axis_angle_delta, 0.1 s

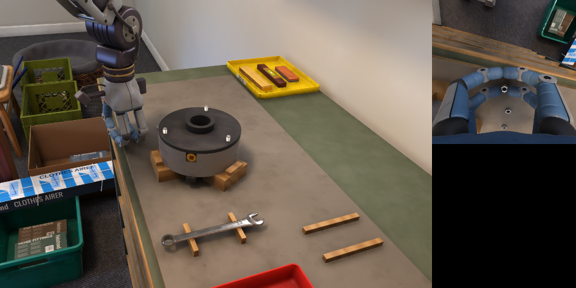R 693 331 19, -1 0 -100, -27 96 0, 0, tips 19 -8 130, 18 5 130, -18 12 131, -18 -12 131. Base. Camera 617 -377 483, 31 77 -56, 94 -35 4

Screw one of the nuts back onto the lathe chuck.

position: 0.1 -0.4 2.8; rotation: 0.00 0.00 1.00 1.0; thumb: 0.0 0.1 -0.1; index: 0.0 -0.2 -0.1; middle: 0.0 -0.4 -0.2; ring: 0.0 0.4 -0.2
